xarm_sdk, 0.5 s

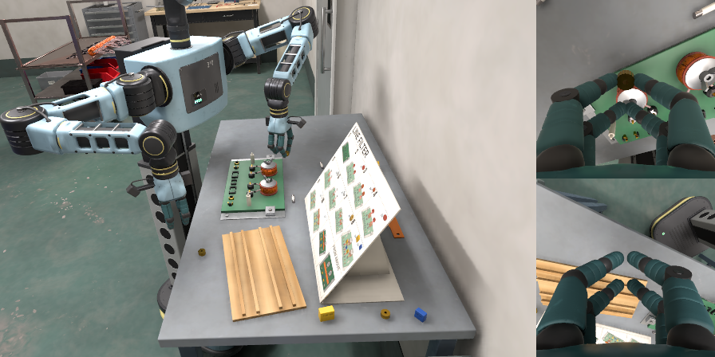R 300 -399 151, 0 0 -100, -81 59 0, 3, tips 19 -9 131, 19 9 131, -19 9 131, -19 -10 131. L 331 100 104, 1 0 -100, 5 -100 0, 14, tips 18 15 130, 19 -15 131, -19 -6 128, -19 7 128. Base. Camera 882 -922 713, -44 73 -53, 87 48 -6
right.set_servo_cartesian([300.4, -399.4, 150.8, 179.7, -0.1, -126.3])
right.set_gripper_position(19)
right.move_thumb(18.7, -9.3, 130.9)
right.move_index(18.6, 9.4, 131.3)
right.move_middle(-18.6, 9.1, 131.1)
right.move_ring(-18.6, -9.7, 131.0)
left.set_servo_cartesian([330.5, 100.5, 103.7, -179.9, -0.7, 3.0])
left.set_gripper_position(108)
left.move_thumb(18.4, 15.1, 130.4)
left.move_index(18.6, -15.2, 130.6)
left.move_middle(-18.6, -5.5, 127.8)
left.move_ring(-18.6, 6.6, 127.7)
base.move(0.0, 0.0, 0.0)

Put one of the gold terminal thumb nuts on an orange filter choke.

right.set_servo_cartesian([300.6, -400.5, 150.3, 179.7, 0.0, -126.3])
right.set_gripper_position(22)
right.move_thumb(18.7, -9.5, 131.0)
right.move_index(18.6, 10.0, 130.7)
right.move_middle(-18.6, 9.3, 131.0)
right.move_ring(-18.6, -9.4, 130.9)
left.set_servo_cartesian([226.5, 26.3, 72.5, -179.6, 0.1, 28.0])
left.set_gripper_position(0)
left.move_thumb(18.4, 4.6, 126.6)
left.move_index(18.6, 0.5, 124.3)
left.move_middle(-18.6, 1.0, 124.7)
left.move_ring(-18.6, -0.1, 124.4)
base.move(0.1, 0.0, 0.0)
